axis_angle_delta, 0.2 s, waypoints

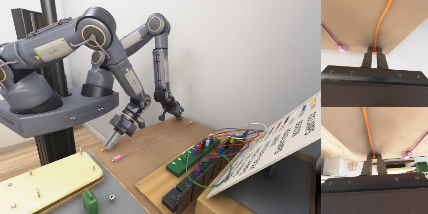R 337 -47 16, -17 -69 -71, 97 -24 0, 11. L 446 392 16, 17 69 -71, -97 24 0, 11. Base. Camera 760 -419 382, -45 83 -34, 86 50 7

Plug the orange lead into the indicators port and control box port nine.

right position: 0.1 0.0 0.3; rotation: 1.00 0.02 -0.01 0.2; gripper: 0.0
left position: 0.1 -0.1 0.3; rotation: -0.85 -0.42 -0.32 0.2; gripper: 0.0
base: 0.0 0.0 0.0
